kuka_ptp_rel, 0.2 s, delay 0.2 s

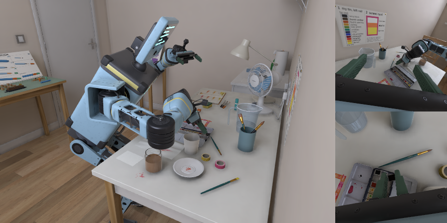R joints 122 41 -85 130 -126 88 79, 515 -125 65, 56 9 -82, 16 -99 0, 18. L joints 48 82 25 133 -51 45 -19, 418 236 342, 48 -86 -19, -88 -48 -6, 110. Torso joints 242. Base. Camera 494 -1093 573, -15 91 -39, 99 16 -1

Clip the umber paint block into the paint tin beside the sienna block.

R: PTP_REL {A1 3.30, A2 -6.17, A3 -4.22, A4 -3.56, A5 3.18, A6 2.14, A7 11.26}
R: GRIP(16.0)
L: PTP_REL {A1 0.40, A2 0.67, A3 -0.19, A4 -0.11, A5 0.52, A6 -0.35, A7 -0.06}
SET_torso({t1 -2.2})
